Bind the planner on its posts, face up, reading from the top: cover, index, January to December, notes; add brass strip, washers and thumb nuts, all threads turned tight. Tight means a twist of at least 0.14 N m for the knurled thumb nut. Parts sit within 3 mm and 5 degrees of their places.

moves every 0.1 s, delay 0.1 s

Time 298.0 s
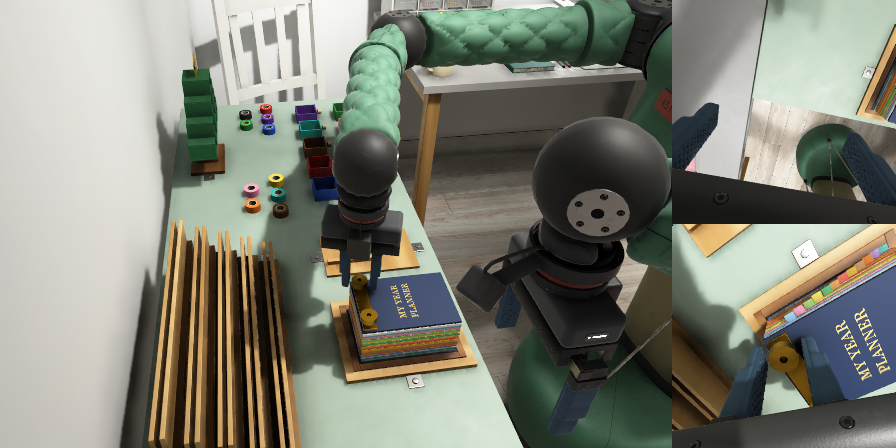C538 R511649405500600500600500495032e535599530 L547607334500600500484500599110e667577300

R501498501500447500500
R501498501500447500500
R501498501499448500500
R501498501499447500500
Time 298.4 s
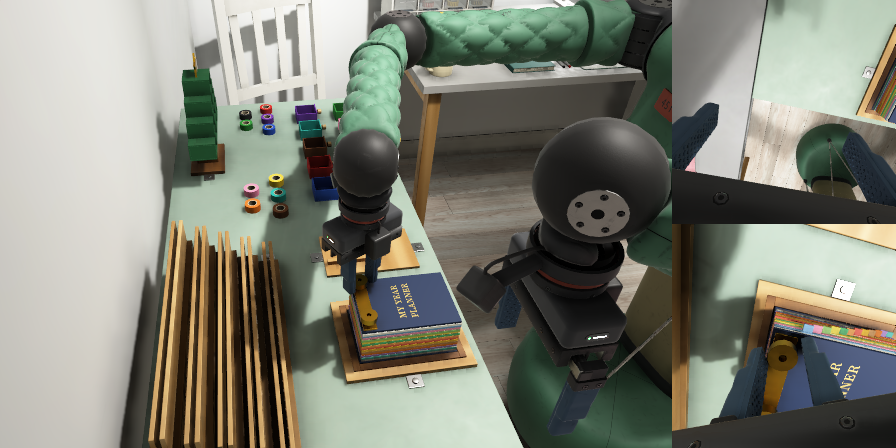C538 R511649405500600500567500574032e535599530 L547608333500600500484500599110e667577300

R500499501500448500500
R501499501500447500500
R501498501500447500500
R501498501500446500500
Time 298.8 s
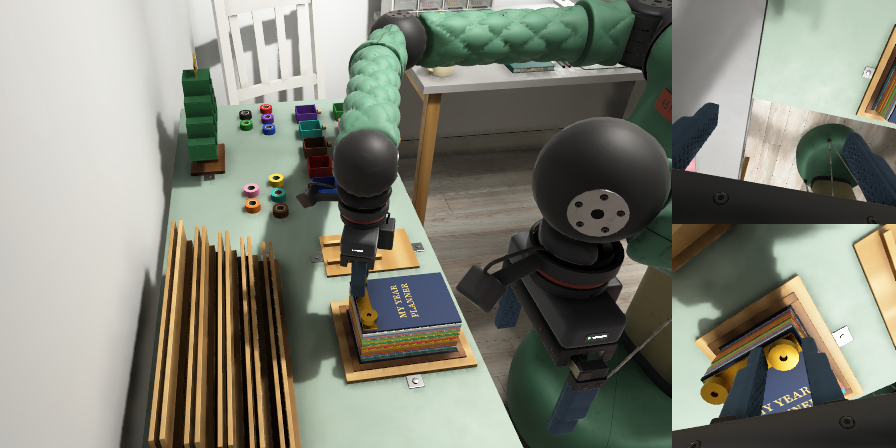C538 R511649405500600500506500600032e535599530 L547608333500600500485500599110e667577300

R501498501500447500500
R501499502500448500500
R500498502500449500484
R500498501500478500500
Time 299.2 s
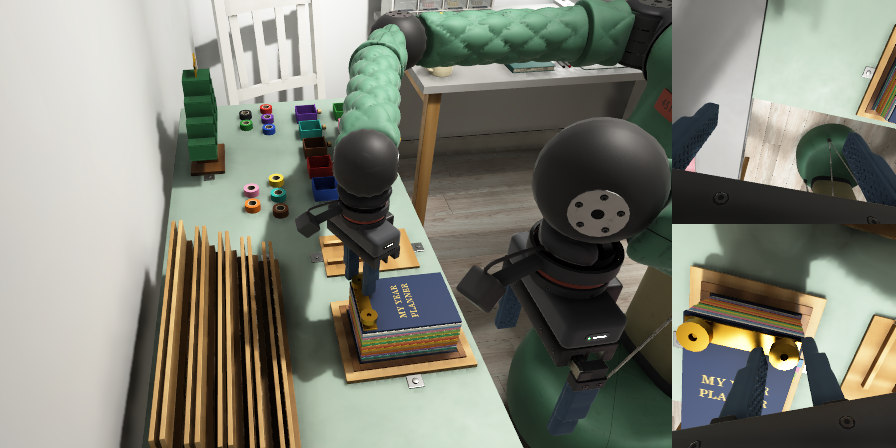C538 R511649405500600500434500575032e535599530 L547608333500600500484500599110e667577300

R501498501500520500500
R501499501500546500500
R501499501500553500500
R501499501500553501500
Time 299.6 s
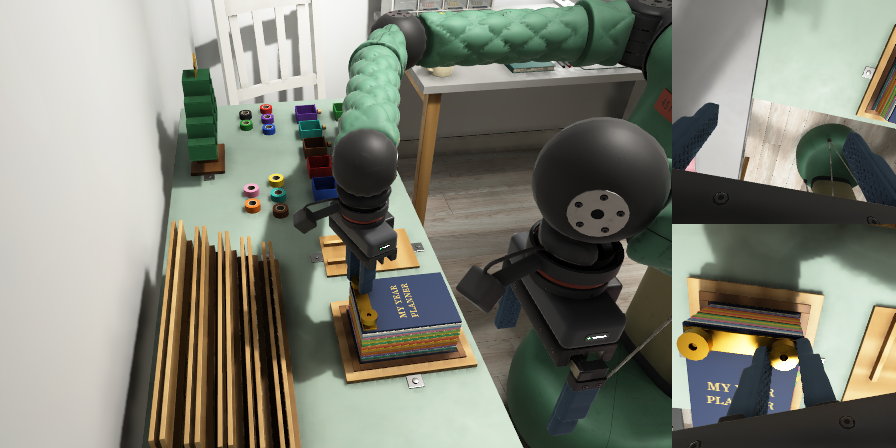C538 R511649405500600500460500591024e535599530 L547608333500600500485500599110e667577300

R501499501500552501500
R501499501500553500500
R501499501500553500500
R501499502500543500500
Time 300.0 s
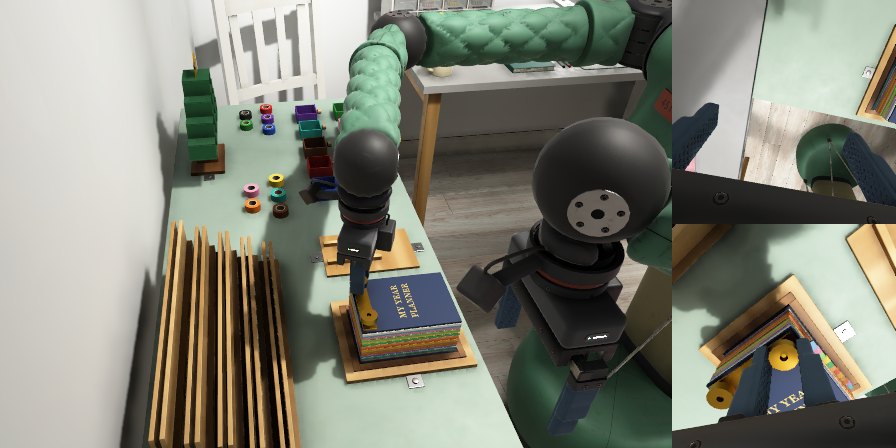C538 R511649405500600500536500593024e535599530 L547608333500600500484500599110e667577300

R501498502500528500500
R501498502500520500500
R501498501500518500500
R501498501500517500500
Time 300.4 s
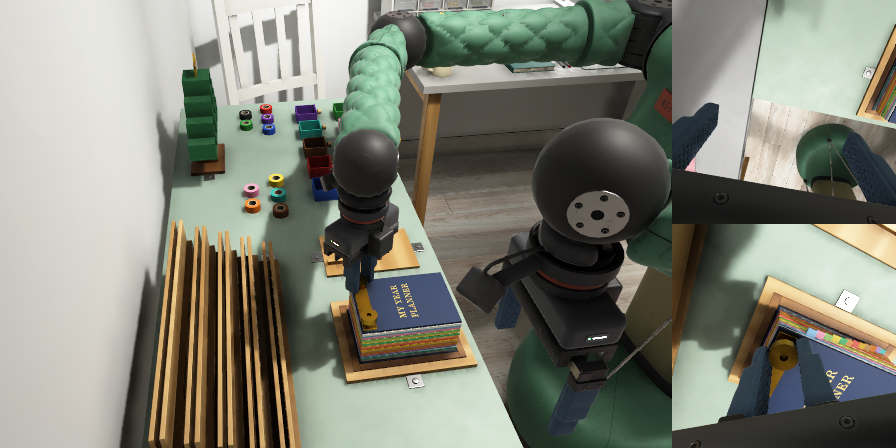C538 R511649405500600500571500570024e535599530 L547608333500600500484500599110e667578300

R501498502499517500500
R501498502500528500500
R501498502500542500500
R502498501500539500500
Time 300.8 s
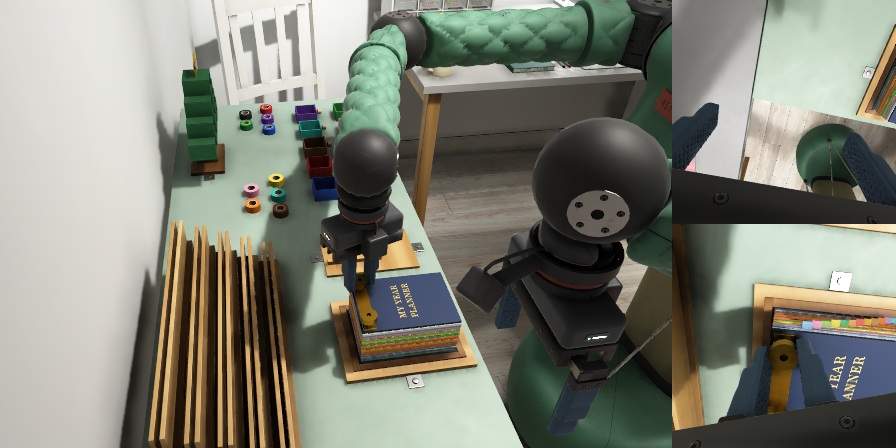C538 R511649405500600500592500540024e535599530 L547608333500600500484500599110e667577300

R502498501500528500500
R502498501500520500500
R502498502500518500500
R502498502500518500500
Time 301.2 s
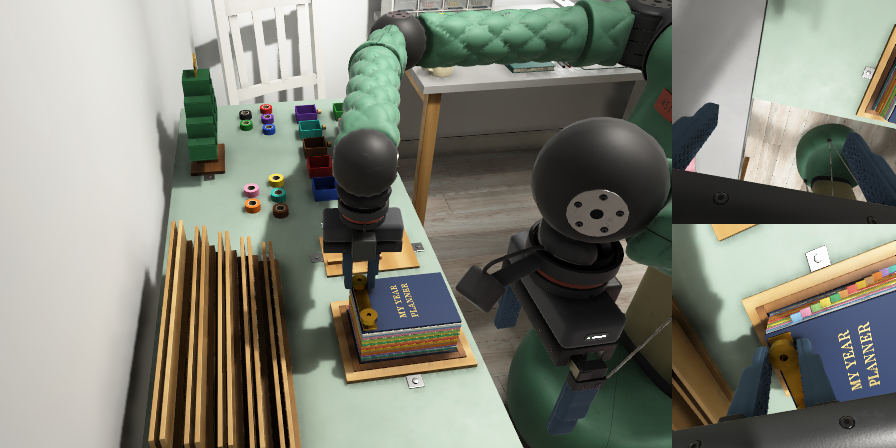C538 R511649405500600500600500500024e535599530 L547608333500600500485500599110e667577300

R502498502500517500500
R501498501500497500500
hold
hold
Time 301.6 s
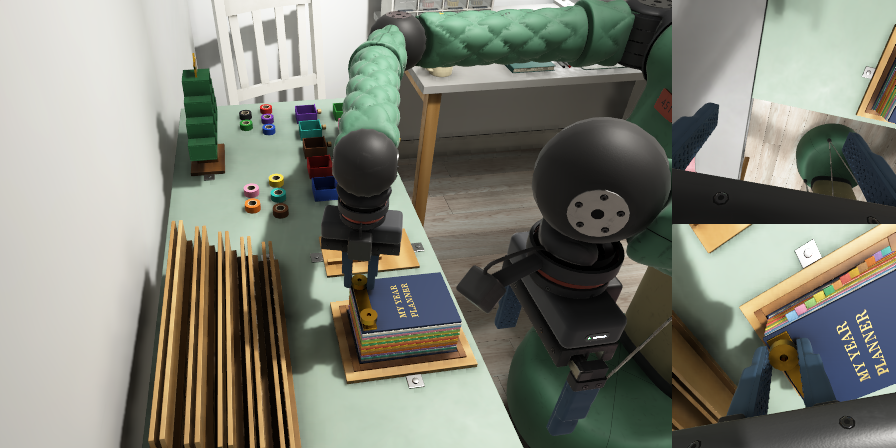C538 R511649405500600500600500492024e535599530 L547607333500600500484500599110e667577300

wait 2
R501498501500503500500
R501498501500506500500
R501498501500507500500
R501498501500507500500
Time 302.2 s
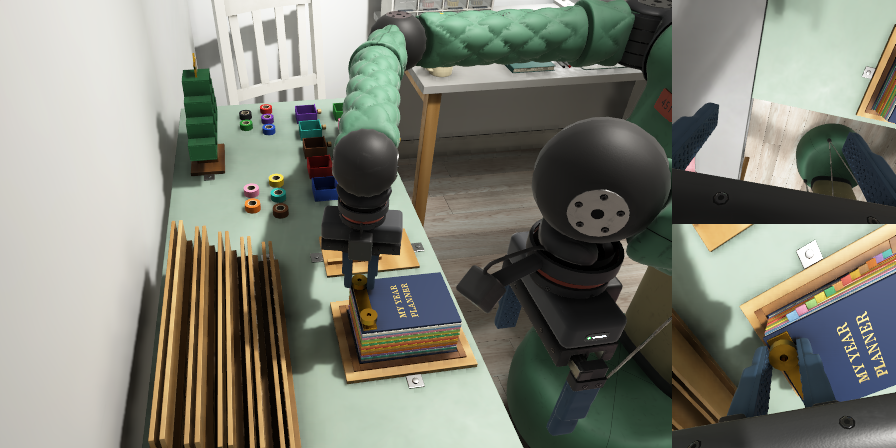C538 R511649405500600500599500489023e535599530 L547608333500600500485500599110e667577300

hold
hold
R501498501499501500511
hold
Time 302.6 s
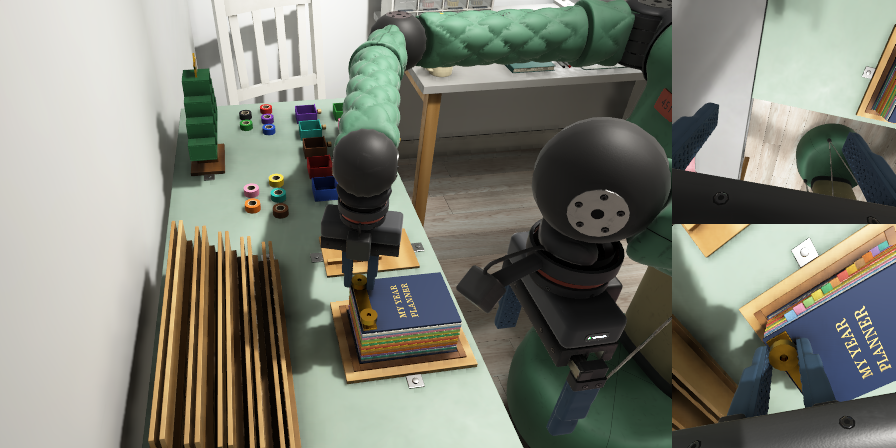C538 R511649405500600500599500483023e535599530 L547608333500600500485500599110e667577300

R501498501500501500500
hold
R501498502
R501494502
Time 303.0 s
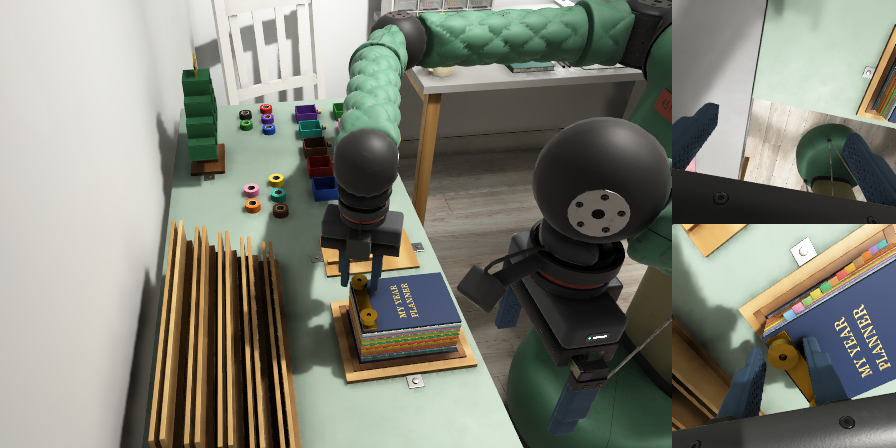C538 R511649405500600500598500482034e535599530 L547608333500600500484500599110e667577300

R501488501
R502482496500503500500
R503480489500507500500
R504487479500512500500
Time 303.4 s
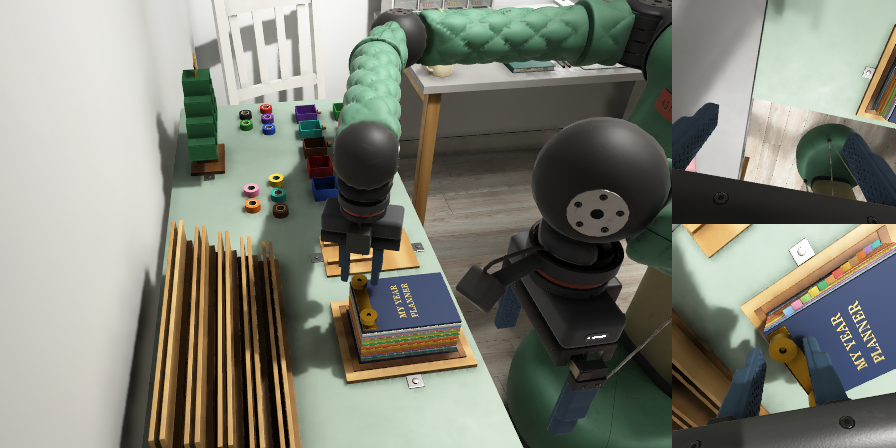C538 R511645404500600500598500480034e535597529 L547608334500600500484500599110e667577300

R506495472500516500500
R506499470500517500500
R506500473500516500500
R504507482499511501500
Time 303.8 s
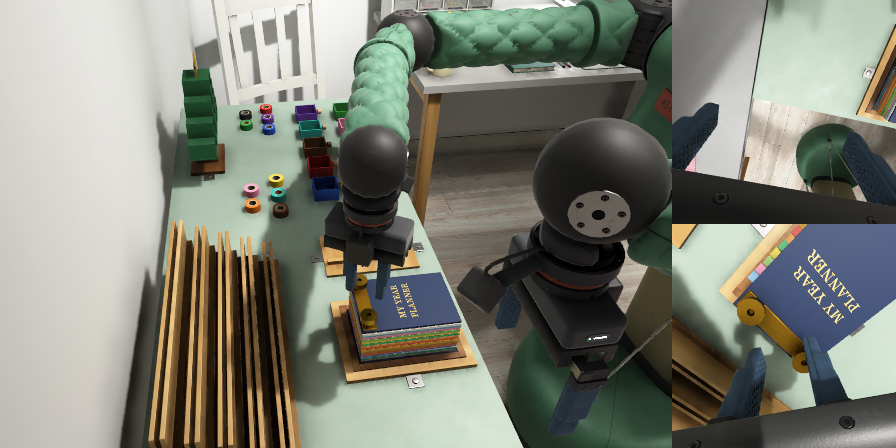C538 R513642393500600500592500460034e537595518 L547608333500600500484500599110e667578300

R503514491499506501500
R501515497
R501511500500501500500
R501505501
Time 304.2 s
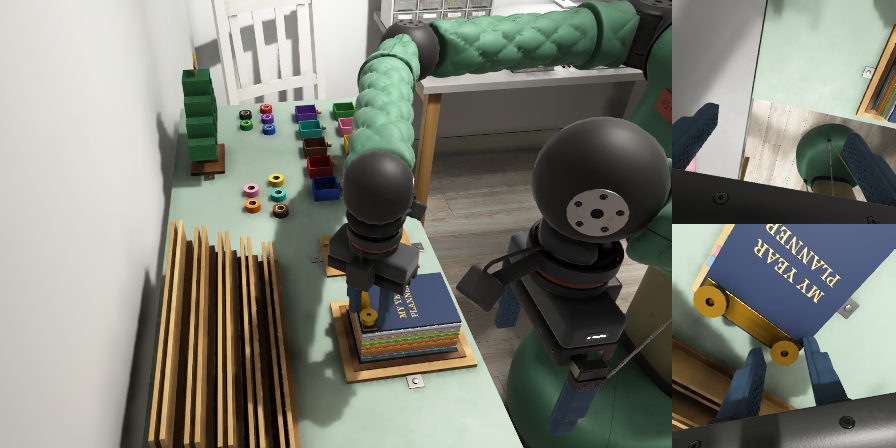C538 R514648387500600500587500450034e538598512 L547607334500600500485500599110e666577300

hold
hold
hold
R501498501500500500482
hold
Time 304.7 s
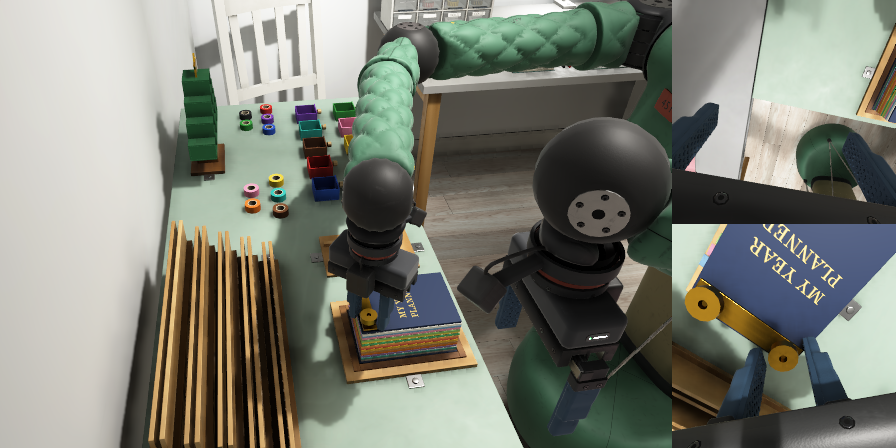C538 R514649387500600500586500450034e538599512 L547608333500600500484500599110e667577300

hold
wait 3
R501498502500500500492
R501498502500502500500
R501498502500504500500
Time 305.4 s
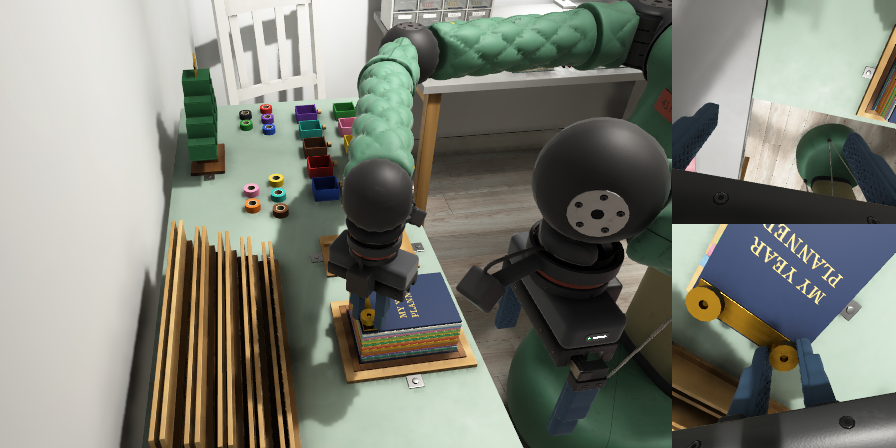C538 R514649387500600500586500449024e538598512 L547608333500600500484500599110e667577300

R501498501500505500500
R501498501500505500500
hold
hold
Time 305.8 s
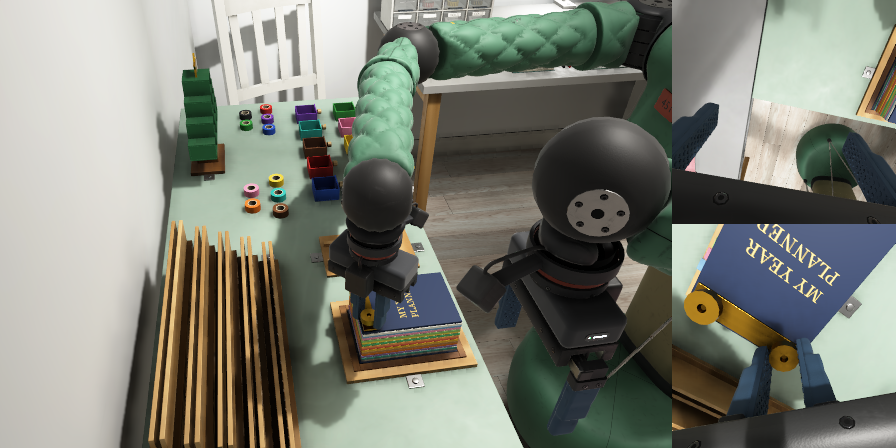C538 R514649387500600500584500445024e539598512 L547608333500600500485500599110e667577300

R501498501499501500510
hold
hold
R501499501500501500500
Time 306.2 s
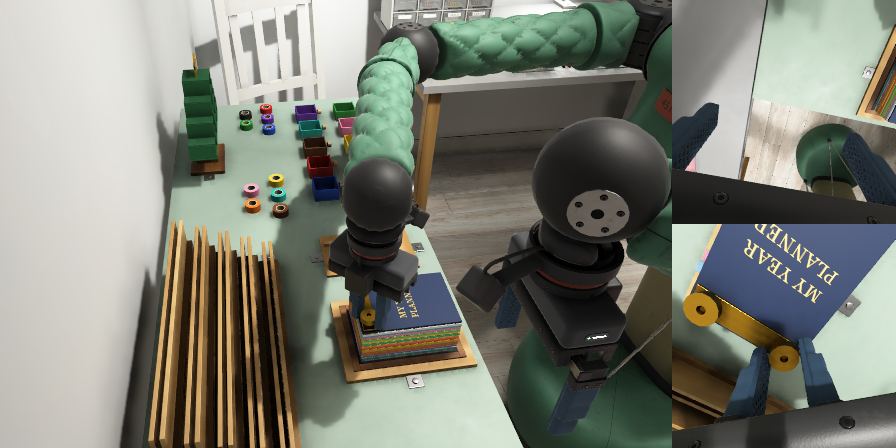C538 R514649387500600500583500444034e538599512 L547608333500600500485500599110e667577300

R501498502
R500493502
R500486502
R501474503
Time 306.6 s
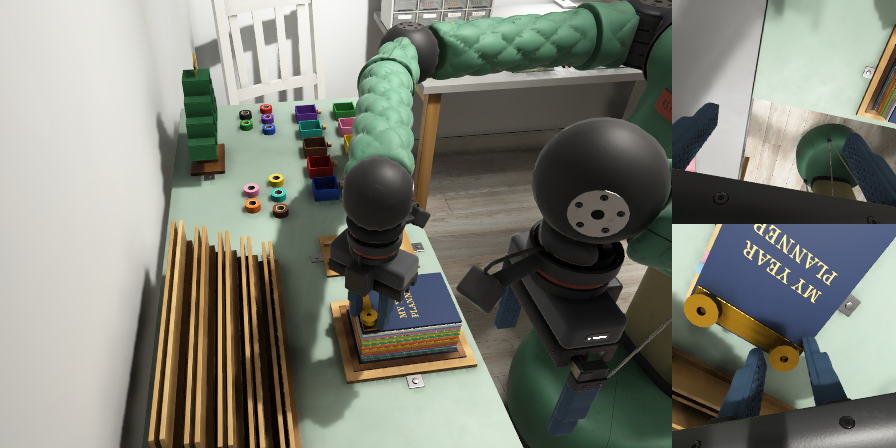C538 R514648387500600500583500444034e538598512 L547608333500600500484500599110e667577300

R502465508500500500540
R502463521500500500540
R502469535500500500540
R503476544500500500540
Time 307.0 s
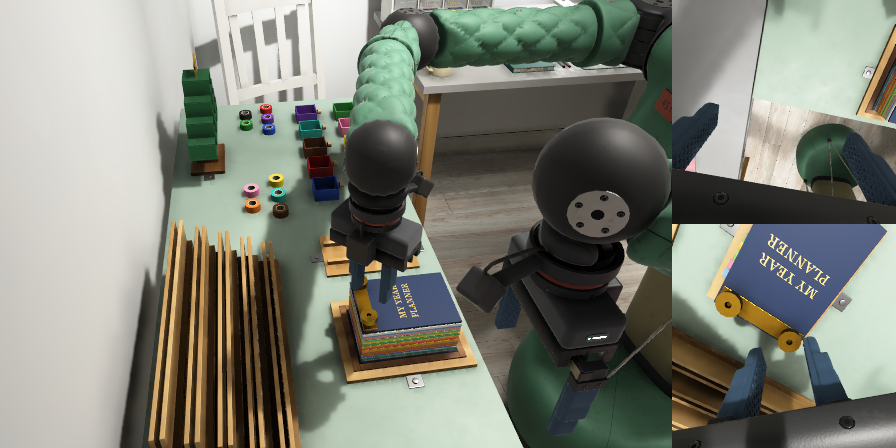C538 R514636391500600500583500444044e538592516 L547608333500600500485500599110e667577300

R504482549500500500540
R504486549500500500526
R504486549
R504486550
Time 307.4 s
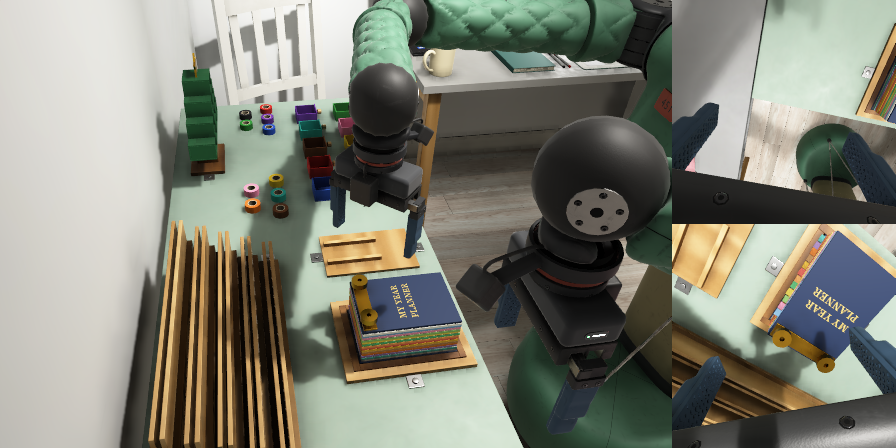C538 R515628411499600499583500444110e535589536 L547607334500600500484500599110e667577300

R504487550
R504487550
R504486549
R504487545
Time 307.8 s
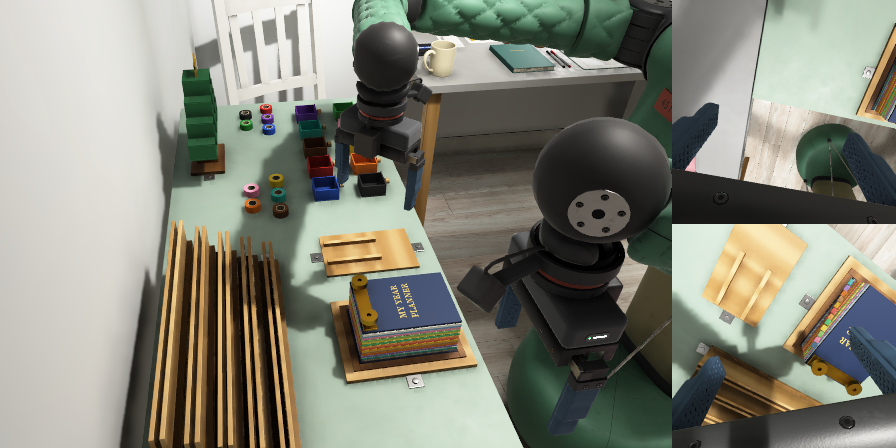C538 R517623432499600499583500444110e535587556 L547608333500600500484500599110e667578300

R503489540
R502492529
R502494518
R502497508
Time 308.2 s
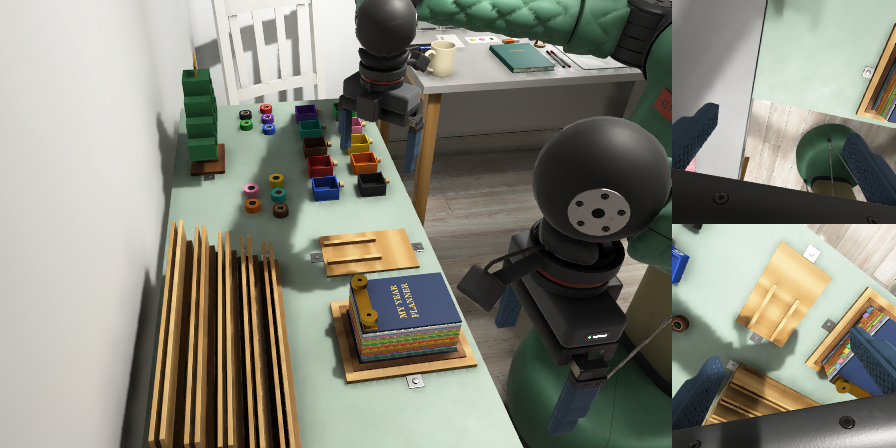C538 R518619448499600499583500444110e537586572 L547607334500600500484500599110e667578300

hold
hold
hold
R501498502
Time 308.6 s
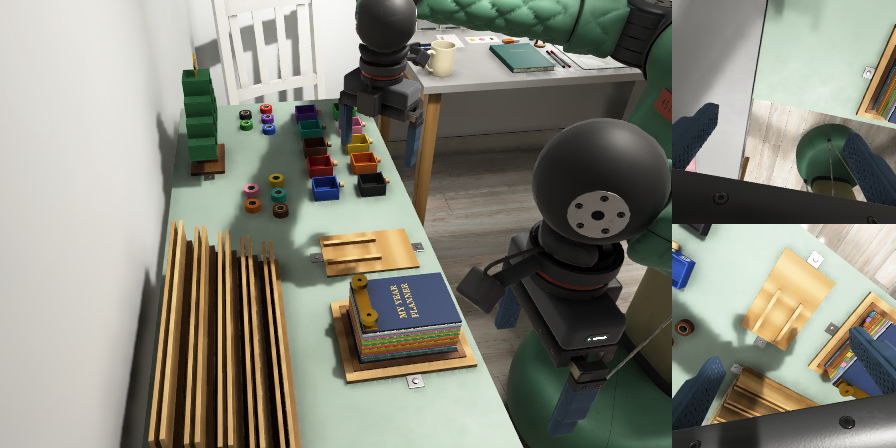C538 R519618450500600500583500444110e537586573 L547608333500600500484500599110e667578300

hold
hold
hold
hold
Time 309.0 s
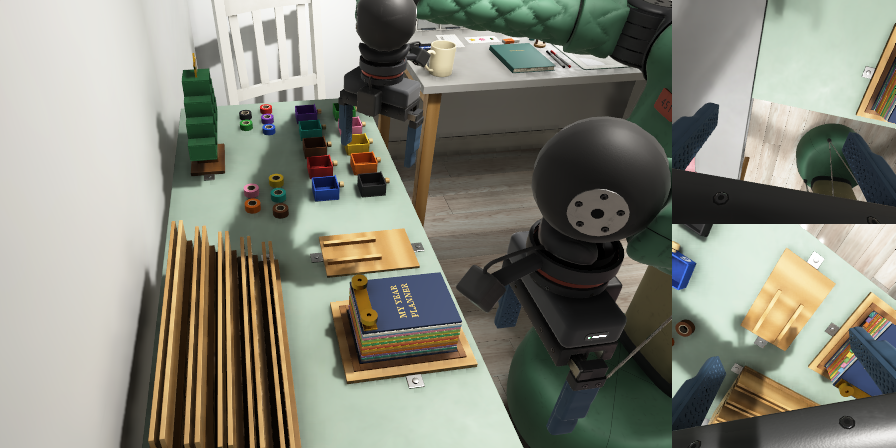C538 R519618450500600500583500444110e537586573 L547608334500600500485500599110e667578300

hold
hold
hold
hold
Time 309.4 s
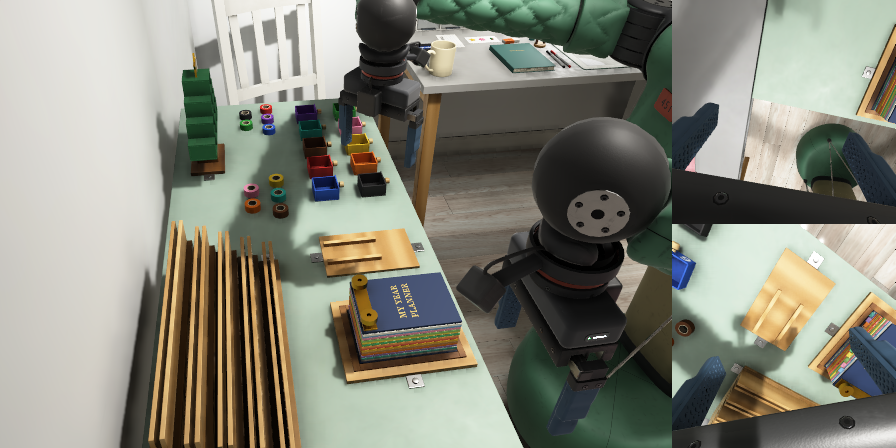C538 R519618450500600500583500444110e537586573 L547608333500600500484500599110e667578300

done
